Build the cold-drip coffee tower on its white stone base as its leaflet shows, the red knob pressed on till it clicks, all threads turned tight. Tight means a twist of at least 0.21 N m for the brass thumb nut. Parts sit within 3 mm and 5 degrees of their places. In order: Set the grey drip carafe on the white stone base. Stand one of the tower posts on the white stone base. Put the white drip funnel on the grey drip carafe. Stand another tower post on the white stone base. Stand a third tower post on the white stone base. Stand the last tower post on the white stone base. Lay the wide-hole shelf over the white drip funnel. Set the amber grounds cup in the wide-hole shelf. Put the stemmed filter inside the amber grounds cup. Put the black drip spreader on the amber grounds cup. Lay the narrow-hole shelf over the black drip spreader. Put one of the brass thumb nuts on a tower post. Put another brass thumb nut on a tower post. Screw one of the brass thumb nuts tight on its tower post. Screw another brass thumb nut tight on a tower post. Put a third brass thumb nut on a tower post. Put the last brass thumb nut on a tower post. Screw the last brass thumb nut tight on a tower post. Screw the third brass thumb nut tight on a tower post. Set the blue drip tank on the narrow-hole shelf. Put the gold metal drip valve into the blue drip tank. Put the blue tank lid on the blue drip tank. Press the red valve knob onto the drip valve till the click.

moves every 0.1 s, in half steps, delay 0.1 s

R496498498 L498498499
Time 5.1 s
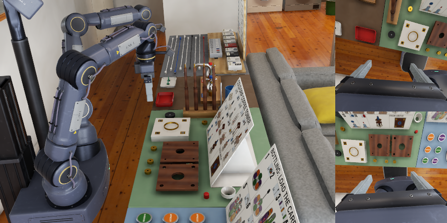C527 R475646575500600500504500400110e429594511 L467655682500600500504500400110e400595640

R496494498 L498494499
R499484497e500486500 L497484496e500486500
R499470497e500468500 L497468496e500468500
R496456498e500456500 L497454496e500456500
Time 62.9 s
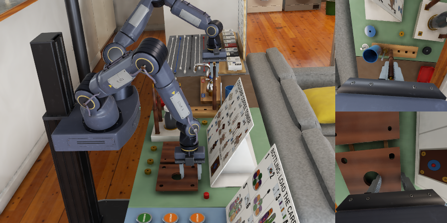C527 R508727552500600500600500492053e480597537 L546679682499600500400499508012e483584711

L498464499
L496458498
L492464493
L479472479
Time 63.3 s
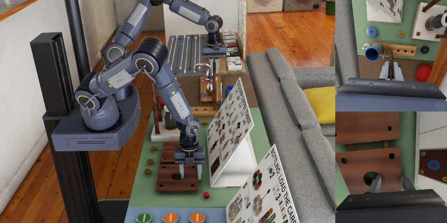C527 R508727552500600500600500492053e480597537 L546672682500600500400500508012e481582711

L461478463
L441482449500502500500
L426484439
L414486437500502500500
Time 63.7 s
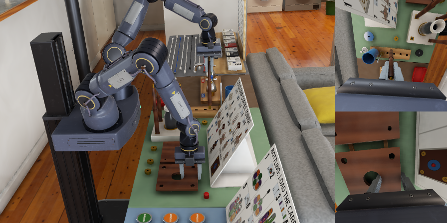C527 R508727552500600500600500492053e480597537 L537668674500600500400500509012e476577709

L408492443500504500500
L411502451
L420512458e481488497
L439514466
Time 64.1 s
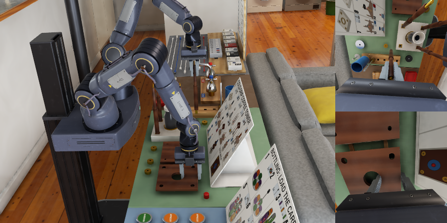C527 R508727552500600500600500492053e480597537 L520668662501600500401501511012e468571707

L457512479
L476506489
hold
hold
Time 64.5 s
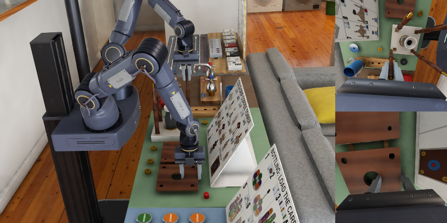C527 R508727551500600500600500492053e480597537 L512670658500600500401500511012e466570706

hold
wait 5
L486500501
L477502501
L470504501
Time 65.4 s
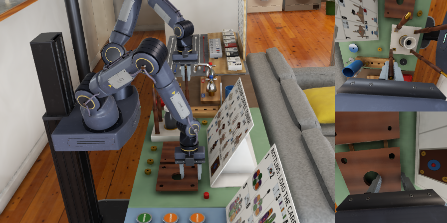C527 R508727552500600500600500492053e480597537 L511670658500600500401500511012e466570706

L474506502
L484508500
L493512501
L497514501
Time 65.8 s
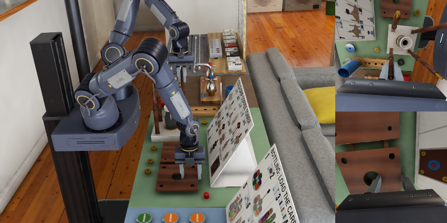C527 R508727551500600500600500492053e480597537 L507672658500600500401500511012e463569706

L497512501
L497506501
hold
hold
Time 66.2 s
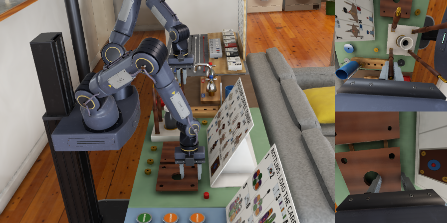C527 R508727552500600500600500492053e480597537 L507674658500600500401500510012e465569706

L499510502
L497520501
L498522499
L498516499
L499510502
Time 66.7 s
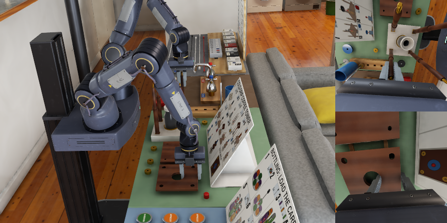C527 R508727552500600500600500492053e480597537 L507678658500600500401500511012e467570706

hold
L499500502500500500500
hold
hold
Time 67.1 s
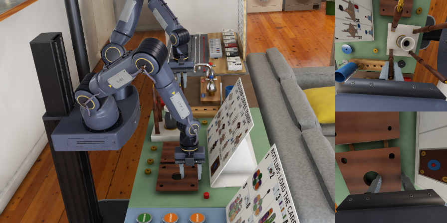C527 R508727551500600500600500492053e480597537 L507679658500600500401500511012e468571706

L497502501500500500515
hold
hold
hold
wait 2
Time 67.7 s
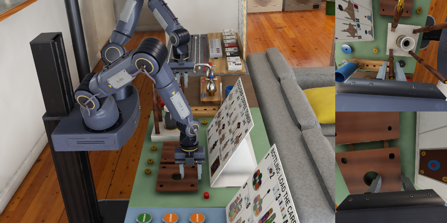C527 R508727552500600500600500492053e480597537 L507679658500600500401500511027e468571706

R497496501 L497494501
R497480501 L497476501
R497460505 L497454501
R492434518 L497432501
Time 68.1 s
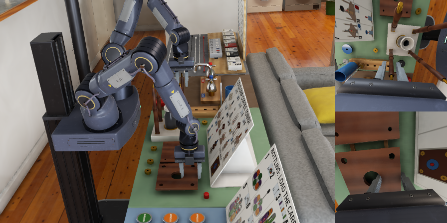C527 R508725552500600500600500492053e480596537 L507676658500600500401500511027e467570706

R485416535 L499418502
R481406547 L499426502
R479406555 L497444505500496500500
R478406561 L497466521500482500500
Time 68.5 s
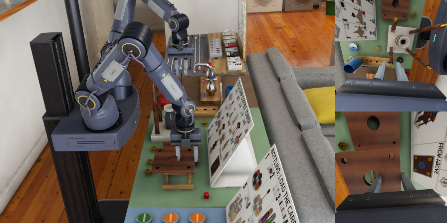C527 R505708559500600500600500492053e470584539 L507661659500600500401500510027e458566707

R477410563 L496486541500466500500
R478410565 L494506565500444500500
R478410568 L493522583500426500500
R479412571 L494538597500410500500
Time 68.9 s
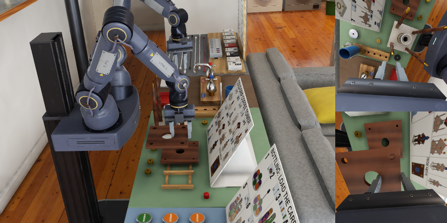C527 R500690572500600500600500492053e458573545 L506660668500600500402500481027e450565708

R479416571 L495548600500404500500
R479418575502502501500 L496556603502400501500
R480420578 L498556599503402499500
R480424582 L498550595503414499500
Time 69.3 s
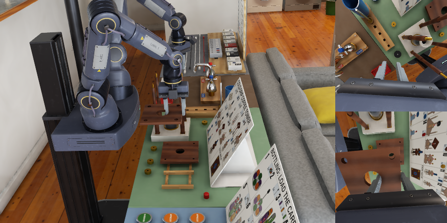C527 R496672586500600500600500491053e447566549 L505670689500600500437500423027e446564710

R480430585 L498540581501432498500
R479436591 L500526566500452500500
R480446594 L501512548500472500500
R479460600500502500500 L500504525
